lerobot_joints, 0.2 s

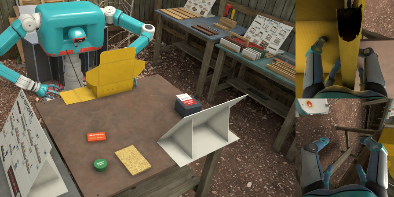R joints 4 58 -28 110 100 -50 -26, 341 -237 711, 13 78 -61, 76 31 57, 98, tips 0 -56 123, 55 0 123, 0 56 123, -56 0 123. L joints 69 50 -73 98 79 -79 15, 468 201 775, 0 -3 -100, -68 73 -2, 32, tips 0 27 123, 61 0 126, 0 -19 123, -67 0 125. Torso joints 372. Base. Camera 1822 -606 1706, -67 50 -55, 54 84 9
{"right_j1.pos": 4.3, "right_j2.pos": 58.1, "right_j3.pos": -28.3, "right_j4.pos": 109.7, "right_j5.pos": 99.9, "right_j6.pos": -49.8, "right_j7.pos": -25.6, "right_grip.pos": 78, "right_thumb_x.pos": 0.0, "right_thumb_y.pos": -55.5, "right_thumb_z.pos": 123.0, "right_index_x.pos": 55.5, "right_index_y.pos": 0.0, "right_index_z.pos": 123.3, "right_middle_x.pos": 0.0, "right_middle_y.pos": 55.9, "right_middle_z.pos": 123.2, "right_ring_x.pos": -56.0, "right_ring_y.pos": 0.0, "right_ring_z.pos": 122.9, "left_j1.pos": 68.9, "left_j2.pos": 49.7, "left_j3.pos": -73.1, "left_j4.pos": 98.0, "left_j5.pos": 79.2, "left_j6.pos": -79.5, "left_j7.pos": 15.2, "left_grip.pos": 26, "left_thumb_x.pos": 0.0, "left_thumb_y.pos": 26.6, "left_thumb_z.pos": 123.4, "left_index_x.pos": 61.0, "left_index_y.pos": 0.0, "left_index_z.pos": 126.0, "left_middle_x.pos": 0.0, "left_middle_y.pos": -19.1, "left_middle_z.pos": 123.0, "left_ring_x.pos": -67.3, "left_ring_y.pos": 0.0, "left_ring_z.pos": 124.8, "t1.pos": 372.0, "forward.pos": 0.0, "left.pos": 0.0, "turn_left.pos": 0.0}

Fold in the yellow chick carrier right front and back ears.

{"right_j1.pos": 7.4, "right_j2.pos": 57.8, "right_j3.pos": -28.6, "right_j4.pos": 108.9, "right_j5.pos": 99.5, "right_j6.pos": -51.0, "right_j7.pos": -23.3, "right_grip.pos": 77, "right_thumb_x.pos": 0.0, "right_thumb_y.pos": -55.4, "right_thumb_z.pos": 123.0, "right_index_x.pos": 55.8, "right_index_y.pos": 0.0, "right_index_z.pos": 123.6, "right_middle_x.pos": 0.0, "right_middle_y.pos": 56.2, "right_middle_z.pos": 123.0, "right_ring_x.pos": -55.6, "right_ring_y.pos": 0.0, "right_ring_z.pos": 122.9, "left_j1.pos": 68.3, "left_j2.pos": 49.0, "left_j3.pos": -74.3, "left_j4.pos": 98.5, "left_j5.pos": 77.0, "left_j6.pos": -79.1, "left_j7.pos": 16.9, "left_grip.pos": 56, "left_thumb_x.pos": 0.0, "left_thumb_y.pos": 42.1, "left_thumb_z.pos": 123.2, "left_index_x.pos": 34.9, "left_index_y.pos": 0.0, "left_index_z.pos": 119.1, "left_middle_x.pos": 0.0, "left_middle_y.pos": -42.0, "left_middle_z.pos": 123.5, "left_ring_x.pos": -42.3, "left_ring_y.pos": 0.0, "left_ring_z.pos": 122.8, "t1.pos": 371.5, "forward.pos": -0.1, "left.pos": 0.0, "turn_left.pos": 0.0}
